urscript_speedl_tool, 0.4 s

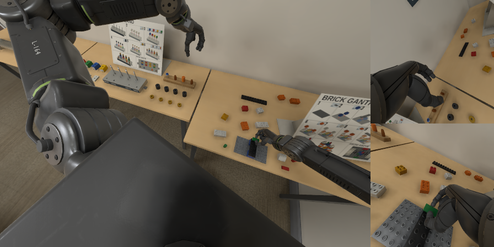R 355 589 227, -34 94 2, 35 11 93, 5, tips 14 26 91, 16 50 91, 5 38 56, -8 35 49, -18 35 45. L 33 291 486, 0 100 0, -74 0 -67, 45, tips 12 -10 104, 20 -68 105, 5 -68 105, -8 -34 55, -18 -33 50. Base. Camera 1416, 0 88 48, 100 0 0

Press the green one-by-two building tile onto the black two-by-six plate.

speedl(in_tool([-0.014, 0.005, 0.014, 0.01, -0.03, 0.03]), a=5) # right
rq_move(255) # right
set_thumb([0.000, 0.000, 0.000]) # right
set_index([0.000, 0.000, 0.000]) # right
set_middle([0.000, 0.000, 0.000]) # right
set_ring([0.000, 0.000, 0.000]) # right
set_little([0.000, 0.000, 0.000]) # right
speedl(in_tool([0.000, 0.000, 0.000, 0.00, 0.00, 0.00]), a=5) # left
rq_move(113) # left
set_thumb([0.000, 0.000, 0.000]) # left
set_index([0.000, 0.000, 0.000]) # left
set_middle([0.000, 0.000, 0.000]) # left
set_ring([0.000, 0.000, 0.000]) # left
set_little([0.000, 0.000, 0.000]) # left
set_base([0.000, 0.000, 0.000])
